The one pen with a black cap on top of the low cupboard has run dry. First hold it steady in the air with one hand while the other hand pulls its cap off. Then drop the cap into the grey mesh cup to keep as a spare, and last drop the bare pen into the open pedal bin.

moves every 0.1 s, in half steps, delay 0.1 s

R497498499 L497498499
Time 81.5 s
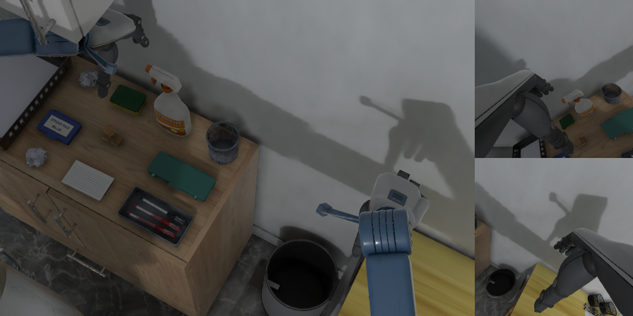C565 R572810357500600500548500588136t521485675i530648677m506649678r482650673l460647646e559777221 L432800448500600501452501412136t522516675i530351677m506351678r482350673l460353646e311778433

hold
Ri501500500m501500500r500485502l500497502
Ri503500500m502500500r501441491l502469509
R495496498m503500500r502417458l509424494 L496498499
Ri502501500r503433425l510416454
Rr502472437l506449436
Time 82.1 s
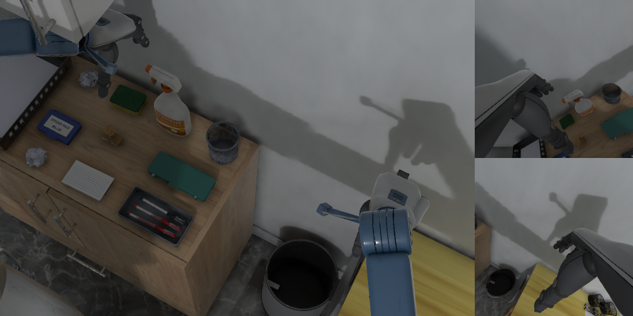C565 R572810357500600500548500587136t521485675i533648677m508649678r483585658l464605654e559777221 L432800448500600501452501412136t522516675i530351677m506351678r482350673l460353646e311778433

Rr501496469l501488453
Rr501500493l500502480
Rr500500497l501500495
Rr500500498l501500497 Li499500500m500502500
Rl501501498 Li497500500m500528498r500515502l500503502
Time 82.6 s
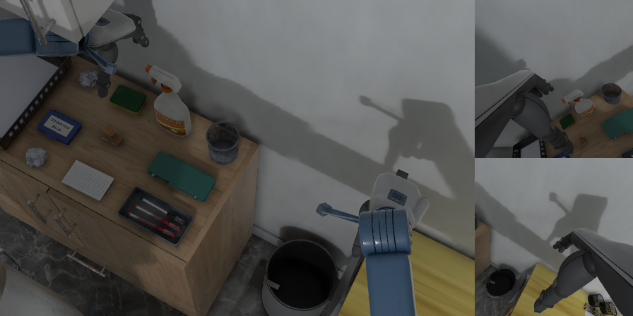C565 R572810357500600500548500587136t521484675i533648677m509649678r486557595l469554587e559777221 L432800448500600501452501412136t522516675i530351677m506351678r482350673l460353646e311778433

Li495500500m500561479r500559491l502532509
Li494500499m502575446r502583458l508576494
Li495500500m503552441r504567425l510584454
Lm502521460r503529441l506548435
Lr501505473l501511454
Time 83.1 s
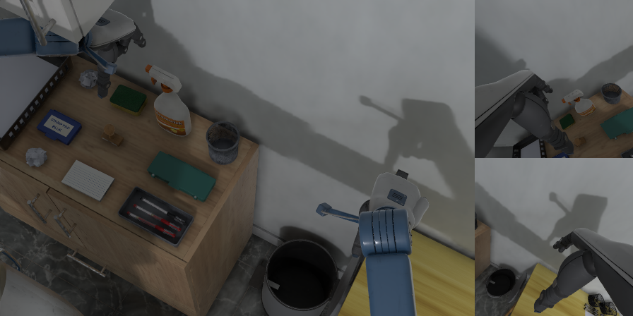C565 R572810357500600500548500588136t521484675i533648677m509649678r486557594l470555585e559777221 L432800448500600501452501412102t521516675i524355678m507428637r484430643l466416648e311778433

Lm501501491l500499480
Lm500500493r500499494l501500494
hold
Lm500500499l501500498
Ll500500499
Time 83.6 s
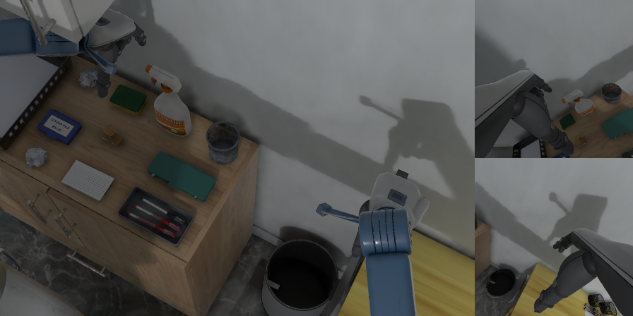C565 R572810357500600500548500588136t521484675i533648677m509649678r486557594l470555585e559777221 L432800448500600501452501412099t521516675i522352676m509438606r486443596l470445586e311778433

hold
R496498499t500503501i501497501m500497500 L497500497t500497501i500510502
R491502499501502504500t500506502i501493501m500494500 L499506492502500499500t500494501i500513502
R485506499503502508500t500509501i500491500m500491500 L504514486t500491501i500514501
R481510500505504509500t500510501i500493499m500490500 L507522478503500497500t500490500i500511500
R477514502506506511500t500510500i500496498m500490500 L509530471505500496500t499490500i499510500
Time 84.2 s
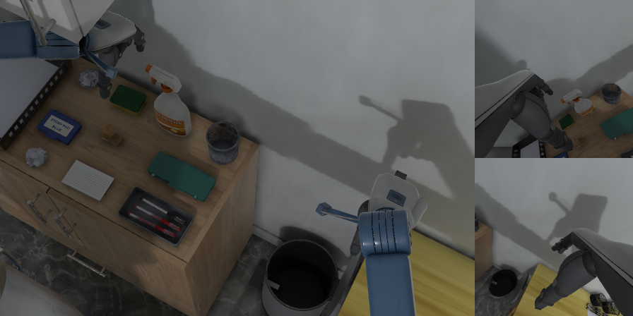C565 R571811357497600501549500587128t522491677i534639680m509643678r486557594l470555585e559777221 L433802447500600501452501412085t522509677i522366678m509438606r486443594l469445585e312779432

R471520502507506514500t500510500i500495499m500490500 L510542463506498498500t500490500i500509500
R465526502509508518500t500510500i500492500m500489500 L515548457508498497500t500490500i500510500
R461528503510508522500t500510500i500491500m500489500 L518554454507498495500t500490500i500510500
R459530504510508524500t500510500i500490500m500489500 L519556451507500495500t500490500i500511500
R457530504510510524500t500509500i500490500m500490500 L518558449507500495500t500489500i500511500e523536494
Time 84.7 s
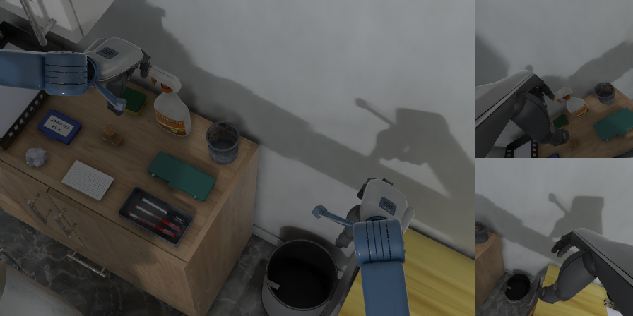C565 R563817359483598508554502584097t522507677i533627678m509625678r486557594l470555585e558774217 L437813437504600507454508412060t521492676i522382678m509438606r486443594l469445585e315787432

R457530504510510522500t500509500i500490500m500490500 L518558449507500495500t500489500i500510500e525538493
R456530503510510522500t500509500i500490500m500490500 L518558449507498495500t500489500i500510500e530538494
R456532503510510524500t500509500i500489500m500489500 L518558449508498497500t500490500i500510500
R457532504510510524500t500509500i500489500m500489500 L519558451509500497500t500490500i500505500
R459532504510510524500t500509500i500489500m500489500 L521558450509500495500t500490500i500505500
